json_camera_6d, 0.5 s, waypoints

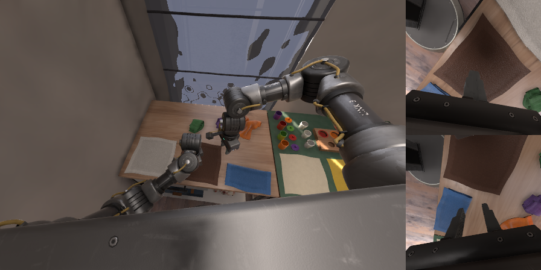R 109 64 699, 0 54 84, -38 -78 50, 36. L -45 141 744, 0 54 84, -37 -78 50, 0. Base. Head -6 57. Camera 1545, 0 -54 -84
{"right": {"position": [0.109, 0.064, 0.699], "rotation": [-0.927, 0.315, -0.204, -0.376, -0.778, 0.503], "gripper": 0.036}, "left": {"position": [-0.045, 0.141, 0.744], "rotation": [-0.929, 0.309, -0.203, -0.370, -0.783, 0.499], "gripper": 0.000}, "base": [0.000, 0.000, 0.000], "head": [-0.100, 1.000]}

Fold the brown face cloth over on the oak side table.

{"right": {"position": [0.090, 0.092, 0.745], "rotation": [-0.988, 0.128, -0.083, -0.152, -0.829, 0.538], "gripper": 0.036}, "left": {"position": [-0.084, 0.116, 0.776], "rotation": [-0.987, 0.134, -0.089, -0.161, -0.831, 0.533], "gripper": 0.034}, "base": [0.000, 0.000, 0.000], "head": [-0.100, 0.999]}
